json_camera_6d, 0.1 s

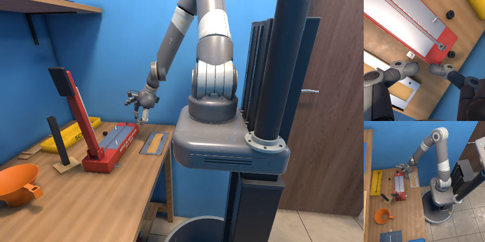R -231 -6 969, -45 79 42, -42 -61 67, 16, tips 0 -21 158, 30 124 157, 0 18 160, -30 124 157. Base. Camera 511, -1 -90 -43
{"arm": {"position": [-0.231, -0.006, 0.969], "rotation": [-0.783, -0.128, -0.609, -0.424, -0.606, 0.673], "gripper": 0.016, "thumb": [0.000, -0.021, 0.158], "index": [0.030, 0.124, 0.157], "middle": [0.000, 0.018, 0.160], "ring": [-0.030, 0.124, 0.157]}, "base": [0.000, 0.000, 0.000]}

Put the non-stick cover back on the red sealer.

{"arm": {"position": [-0.198, 0.001, 0.950], "rotation": [-0.669, 0.068, -0.740, -0.647, -0.544, 0.535], "gripper": 0.016, "thumb": [0.000, -0.021, 0.158], "index": [0.030, 0.124, 0.157], "middle": [0.000, 0.019, 0.160], "ring": [-0.030, 0.124, 0.158]}, "base": [0.000, 0.000, 0.000]}
